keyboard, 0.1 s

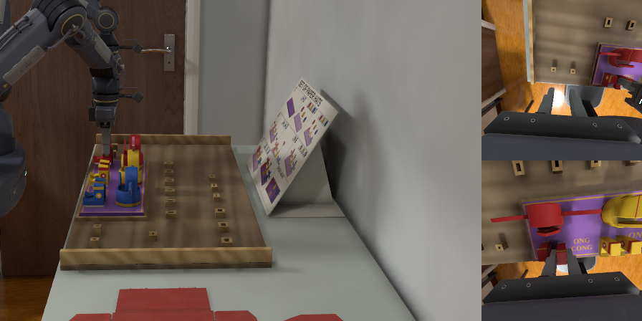R -336 543 1792, 0 100 -1, 11 0 -99, 18. L -368 448 1990, 0 100 0, 11 0 -99, 29. Base. Camera 631, 1 30 95, 100 -4 0

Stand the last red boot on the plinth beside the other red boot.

R> d1 f1 x4
